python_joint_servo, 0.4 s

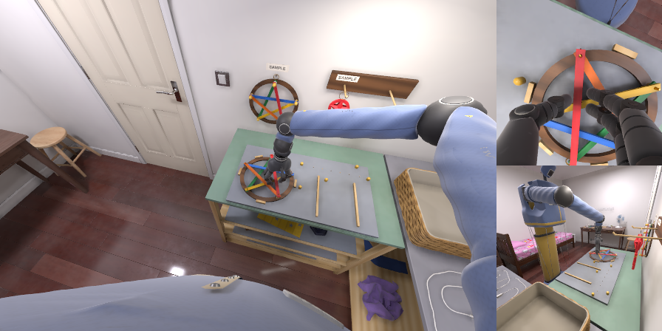R joints 82 16 -110 94 -69 -9 59, 699 25 74, 0 0 -100, -32 95 0, 24, tips 0 -24 177, 15 22 178, -15 22 178. Torso joints 877. Base. Camera 132 16 886, 60 17 -78, 27 -96 0
arm.servo_j([1.437, 0.283, -1.923, 1.646, -1.196, -0.159, 1.034])
arm.gripper.move(0.024)
arm.move_thumb(0.000, -0.024, 0.177)
arm.move_index(0.015, 0.022, 0.178)
arm.move_middle(-0.015, 0.022, 0.178)
torso.move(0.877)
base.move(0.000, 0.000, 0.000)

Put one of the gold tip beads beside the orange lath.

arm.servo_j([1.459, 0.298, -1.915, 1.670, -1.201, -0.160, 1.014])
arm.gripper.move(0.023)
arm.move_thumb(0.000, -0.023, 0.177)
arm.move_middle(-0.015, 0.021, 0.178)
